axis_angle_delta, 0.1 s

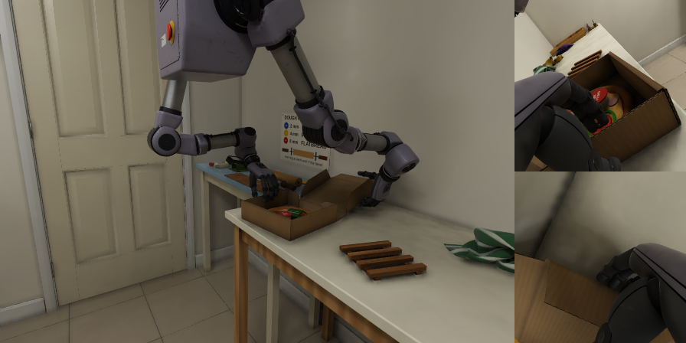R 607 -36 90, 4 98 -20, 23 -21 -95, 90, tips 15 -6 124, 25 99 125, 5 100 125, -15 99 121, -39 97 106. L 243 109 55, -5 -25 -97, -16 96 -24, 39, tips 15 -20 124, 23 -74 126, 5 -74 125, -13 -75 122, -34 -75 109. Base. Camera -250 -736 370, 48 85 -22, 87 -49 2

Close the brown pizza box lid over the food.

right position: 0.0 0.0 0.0; gripper: 9.0; thumb: 0.0 0.0 0.0; index: 0.0 0.0 0.0; middle: 0.0 0.0 0.0; ring: 0.0 -0.1 0.0; little: 0.0 0.0 0.0
left position: 0.0 0.0 0.0; gripper: 3.0; thumb: 0.0 -0.5 0.0; index: -0.1 0.5 0.0; middle: 0.0 0.5 0.0; ring: 0.0 0.5 0.0; little: 0.1 0.4 0.0
